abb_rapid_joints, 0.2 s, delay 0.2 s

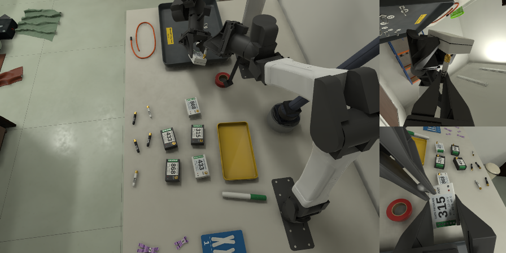R joints -26 1 132 69 33 40, 273 -227 926, 19 84 -51, 93 1 37, 44. L joints 81 22 107 -29 120 -26, 243 -227 970, 63 -77 -14, 71 49 50, 7. Camera 355 299 1477, -3 -42 -90, -99 12 -2
T_ROB_R: MoveAbsJ [-25.8,0.5,132.2,68.7,32.9,39.9], vmax, fine, tool0;
T_ROB_R: g_MoveTo 44.2;
T_ROB_L: MoveAbsJ [81.5,21.8,106.7,-28.8,120.4,-25.7], vmax, fine, tool0;
T_ROB_L: g_MoveTo 7.2;

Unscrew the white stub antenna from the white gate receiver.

T_ROB_R: MoveAbsJ [-30.4,-7.4,142.6,59.9,27.7,57.3], vmax, fine, tool0;
T_ROB_R: g_MoveTo 34.2;
T_ROB_L: MoveAbsJ [85.4,30.6,101.1,-40.7,140.5,-31.1], vmax, fine, tool0;
T_ROB_L: g_MoveTo 0.0;
